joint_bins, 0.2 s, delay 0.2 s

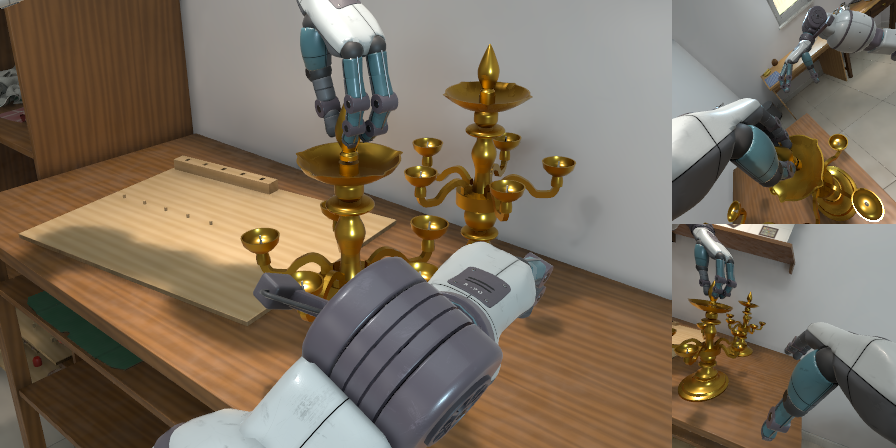R joints 28 44 34 112 85 -79 -9, 602 -498 278, 29 43 -86, 88 23 41, 119, tips 21 -14 152, 30 130 154, 6 130 155. L joints 124 22 -87 92 108 -58 -14, 689 -169 373, 2 -4 -100, -13 99 -4, 22, tips 23 -36 153, 33 -78 155, 9 -80 154. Torso joints 469. Base. Camera 236 -939 664, 44 79 -42, 86 -50 -3

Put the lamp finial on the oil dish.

128 128 128 128 128 128 128 255 128 128 128 128 128 128 128 128 128 121 107 140 92 146 75 53 16 128 128 128 128 128 128 128 128 128 128 128 128 128
